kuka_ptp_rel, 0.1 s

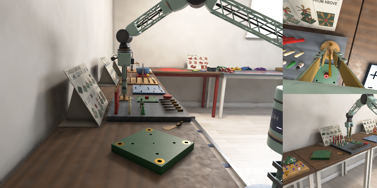R joints 18 59 65 0 56 -19, 975 -305 96, 0 0 -100, 2 -100 0, 29. Torso joints 149. Camera 917 1035 381, -4 -97 -22, -100 3 3

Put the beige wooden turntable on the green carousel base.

PTP_REL {A1 -0.01, A2 0.24, A3 -0.09, A4 0.00, A5 -0.15, A6 0.01}
